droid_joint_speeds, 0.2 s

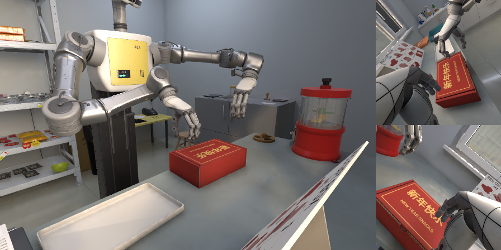R joints 43 33 -62 125 15 -96 75, 562 -47 935, 6 0 -100, 99 10 6, 65, tips 12 10 134, 25 92 135, 7 91 135, -11 88 132. L joints 64 63 -62 105 100 -54 -26, 640 195 992, 0 0 -100, -26 97 0, 77, tips 11 -4 134, 25 -97 136, 6 -98 135, -12 -98 131. Torso joints 765. Base. Camera 1089 -572 1165, -68 69 -25, 71 70 0

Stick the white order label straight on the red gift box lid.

[-0.37, 0.67, 0.06, 0.41, -0.52, 0.43, 0.01, 0.37, 0.000, 0.000, 0.000, 0.000, -0.005, 0.000, 0.000, 0.000, 0.000, 0.000, 0.008, 0.000, -0.01, 0.00, 0.00, -0.01, 0.01, 0.00, -0.02, 0.26, 0.000, 0.000, 0.000, 0.000, 0.000, 0.000, 0.000, 0.000, 0.000, 0.000, 0.000, 0.000, 0.001, 0.000, 0.000, 0.00]
